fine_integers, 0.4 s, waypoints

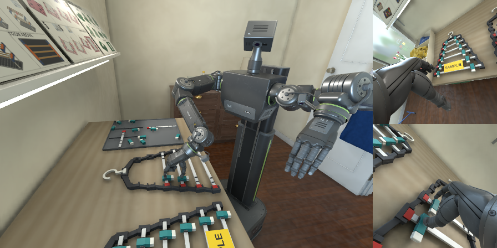R 571 51 41, 10 -4 -99, 89 -44 11, 35, tips 12 7 104, 12 72 106, 5 36 62, -8 34 56, -18 33 50. L 434 401 270, 0 0 -100, -100 0 0, 81, tips 13 10 103, 18 -89 104, 3 -90 105, -11 -90 102, -24 -88 86. Base. Camera 874 490 523, -57 -70 -42, -78 62 4
57144,5087,4092,25872,16107,1012,3510,1248,650,10370,1248,7219,10557,520,3621,6198,-812,3376,5552,-1769,3315,4977,43416,40052,26994,22204,-22211,22,8060,1264,1036,10329,1772,-8906,10425,335,-8955,10524,-1053,-9011,10210,-2366,-8789,8573,0,0,0

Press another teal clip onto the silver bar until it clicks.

57259,5023,4490,25648,15984,1061,3596,1281,591,10489,1249,7238,10556,521,3622,6209,-814,3376,5564,-1835,3313,4898,43777,40081,26893,22202,-22195,9,8060,1264,1036,10329,1772,-8906,10425,335,-8955,10524,-1053,-9011,10210,-2366,-8789,8573,2,1,-2
